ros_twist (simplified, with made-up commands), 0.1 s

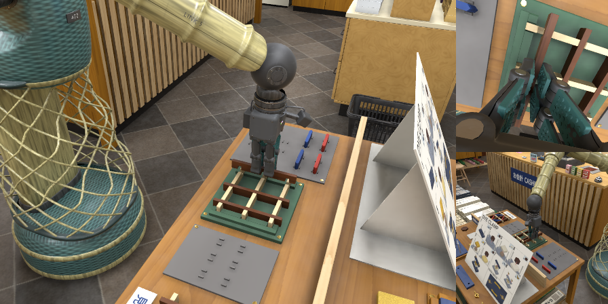R 903 -283 62, 0 0 -100, -2 -100 0, 7. Camera 1062 -936 575, -29 76 -58, 93 36 2

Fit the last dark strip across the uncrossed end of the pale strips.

twist: {linear: {x: -0.003, y: 0.007, z: -0.009}, angular: {x: 0.00, y: 0.00, z: 0.00}}
gripper: {position: 0.000}
